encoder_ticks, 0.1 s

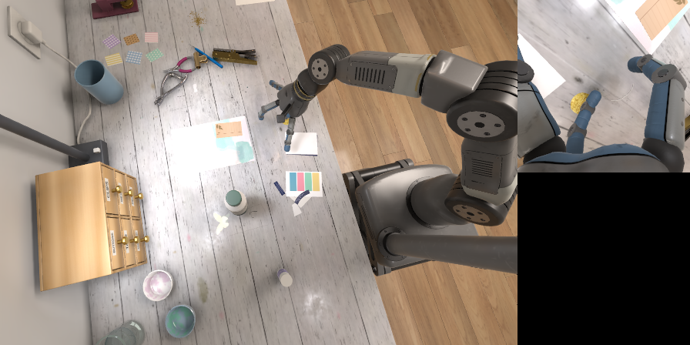R joints -41 34 88 25 45 28, 350 373 789, 1 41 -91, 100 -5 -1, 126, tips 0 -102 102, 44 0 123, 0 100 104, -14 0 123. Torso joints 33. Camera 61 505 1447, 21 -7 -97, -23 -97 2
1587,2434,3045,2336,2554,2361,126,0,-102,102,44,0,123,0,100,104,-14,0,123,33

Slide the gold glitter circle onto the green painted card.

1584,2434,3047,2329,2551,2362,126,0,-102,102,44,0,123,0,100,105,-13,0,123,33
